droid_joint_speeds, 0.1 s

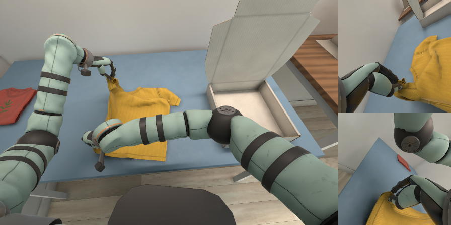R joints 76 -7 -82 80 51 -56 57, 300 291 56, 4 13 -99, 31 94 14, 0, tips 15 38 102, 19 51 106, 1 48 105. L joints 39 34 4 88 82 -106 13, 574 302 136, 0 0 -100, -84 54 0, 0, tips 16 -36 103, 18 -48 105, 7 -46 104. Torso joints 258. Base. Head 5 50. Camera 125 9 572, 55 5 -83, 9 -100 -1

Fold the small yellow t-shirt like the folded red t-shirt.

[0.13, -0.02, -0.13, -0.06, 0.01, 0.14, 0.10, 1.00, 0.000, 0.000, 0.000, 0.000, 0.000, 0.000, 0.000, 0.000, 0.000, -0.05, 0.02, 0.07, -0.08, 0.01, 0.04, 0.07, 1.00, 0.000, 0.000, 0.000, 0.000, 0.000, 0.000, 0.000, 0.000, 0.000, 0.003, 0.000, 0.000, 0.00, 0.00, 0.00]
